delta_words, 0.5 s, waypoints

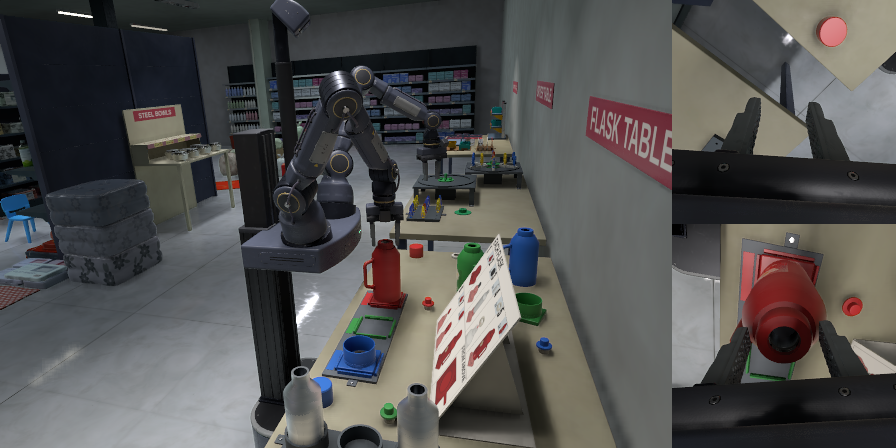R 124 478 1296, 0 100 0, 100 0 -5, 61. L 361 384 1756, 0 100 0, -96 0 -29, 41. Base. Camera 690, -2 30 95, 100 6 0

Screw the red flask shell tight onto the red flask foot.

R left 1 near 1 cw 63 L right 0 tipaway 0 B500500500
